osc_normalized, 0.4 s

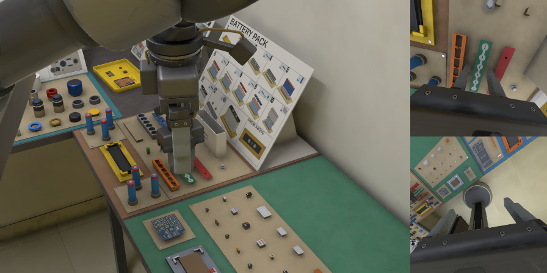R 372 -107 458, 0 0 -100, 0 -100 0, 110. L 393 418 20, 0 0 -100, 93 36 0, 39. Base. Camera 350 -723 868, 8 83 -55, 99 -10 -1

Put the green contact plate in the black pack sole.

[0.000, 0.000, 0.000, 0.000, 0.000, 0.000, -1.00, 0.002, 0.002, -0.002, 0.000, 0.000, 0.000, 0.64, 0.000, 0.000, 0.000]
